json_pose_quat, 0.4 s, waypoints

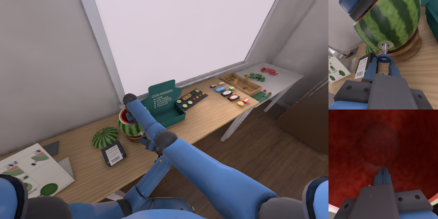R 566 188 156, -6 -3 -100, 51 -86 0, 4. L 460 132 134, 53 76 -38, 36 -61 -71, 34. Base. Camera 112 1 783, 70 0 -72, 0 -100 0
{"right": {"position": [0.566, 0.188, 0.156], "rotation": [0.009, 0.964, 0.265, -0.034], "gripper": 0.004}, "left": {"position": [0.460, 0.132, 0.134], "rotation": [0.440, -0.830, -0.037, -0.340], "gripper": 0.034}, "base": [0.000, 0.000, 0.000]}

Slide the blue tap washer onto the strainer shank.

{"right": {"position": [0.565, 0.187, 0.156], "rotation": [0.009, 0.963, 0.265, -0.036], "gripper": 0.007}, "left": {"position": [0.464, 0.134, 0.135], "rotation": [0.441, -0.830, -0.037, -0.340], "gripper": 0.029}}
